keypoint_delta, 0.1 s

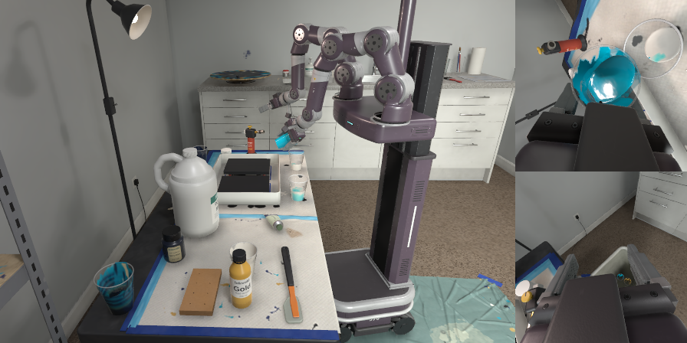R 42 436 1832, -67 46 58, 66 0 75, 86. L 106 507 1477, -48 70 53, 31 70 -65, 63. Base. Camera 648, -1 41 91, 100 2 0

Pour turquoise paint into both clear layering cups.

R500500500 L507510500479485512504487509 B500500500
